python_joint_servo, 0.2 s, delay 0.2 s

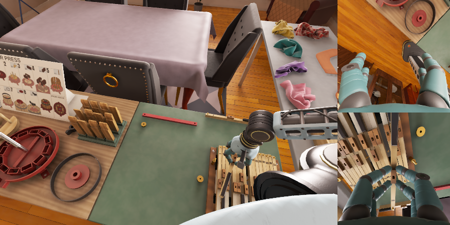R joints 55 100 -100 134 59 -54 5, 245 -366 124, 1 0 -100, 78 62 1, 7, tips 19 -11 131, 19 12 132, -19 10 131, -19 -12 131. L joints 115 98 -100 124 -85 104 -64, 338 407 371, 0 0 -100, 0 -100 0, 112, tips 19 66 131, 19 -66 131, -19 -66 131, -19 66 131. Torso joints 837. Base. Camera 120 -31 730, 56 -25 -79, -41 -91 0
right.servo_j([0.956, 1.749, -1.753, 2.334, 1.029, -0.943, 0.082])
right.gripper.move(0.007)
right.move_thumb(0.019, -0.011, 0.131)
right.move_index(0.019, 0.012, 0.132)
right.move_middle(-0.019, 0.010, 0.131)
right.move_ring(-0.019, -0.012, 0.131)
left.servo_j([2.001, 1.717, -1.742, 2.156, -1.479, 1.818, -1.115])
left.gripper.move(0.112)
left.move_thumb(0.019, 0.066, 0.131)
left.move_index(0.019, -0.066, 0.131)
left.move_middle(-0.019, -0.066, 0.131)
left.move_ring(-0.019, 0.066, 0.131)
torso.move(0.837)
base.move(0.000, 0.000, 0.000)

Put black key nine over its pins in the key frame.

right.servo_j([0.884, 1.950, -1.906, 2.383, 0.895, -0.752, -0.222])
right.gripper.move(0.000)
right.move_thumb(0.019, -0.005, 0.129)
right.move_index(0.019, 0.001, 0.127)
right.move_middle(-0.019, 0.002, 0.127)
right.move_ring(-0.019, -0.003, 0.127)
left.servo_j([2.002, 1.715, -1.742, 2.155, -1.479, 1.819, -1.114])
